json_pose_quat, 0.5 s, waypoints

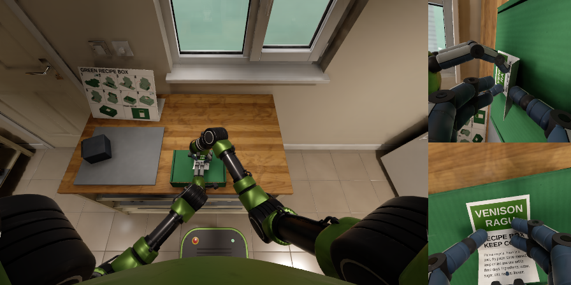R 487 65 920, 1 0 -100, -9 -100 0, 28, tips 0 -23 145, 12 22 146, -12 21 146. L 431 64 940, 91 -3 -41, -41 1 -91, 18, tips 0 21 146, 12 -14 146, -12 -15 147. Base. Head 0 60. Camera 99 0 1756, 50 0 -87, 0 -100 0
{"right": {"position": [0.487, 0.065, 0.920], "rotation": [0.001, -0.999, 0.044, -0.003], "gripper": 0.028, "thumb": [0.000, -0.023, 0.145], "index": [0.012, 0.022, 0.146], "middle": [-0.012, 0.021, 0.146]}, "left": {"position": [0.431, 0.064, 0.940], "rotation": [0.378, -0.585, 0.602, -0.390], "gripper": 0.018, "thumb": [0.000, 0.021, 0.146], "index": [0.012, -0.014, 0.146], "middle": [-0.012, -0.015, 0.147]}, "base": [0.000, 0.000, 0.000], "head": [-0.001, 1.046]}

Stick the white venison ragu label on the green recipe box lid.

{"right": {"position": [0.473, 0.065, 0.914], "rotation": [-0.001, -0.999, 0.040, -0.003], "gripper": 0.031, "thumb": [0.000, -0.024, 0.146], "index": [0.012, 0.023, 0.147], "middle": [-0.012, 0.023, 0.147]}, "left": {"position": [0.431, 0.064, 0.941], "rotation": [0.379, -0.585, 0.601, -0.391], "gripper": 0.016, "thumb": [0.000, 0.018, 0.145], "index": [0.012, -0.015, 0.146], "middle": [-0.012, -0.014, 0.147]}, "head": [-0.003, 1.046]}
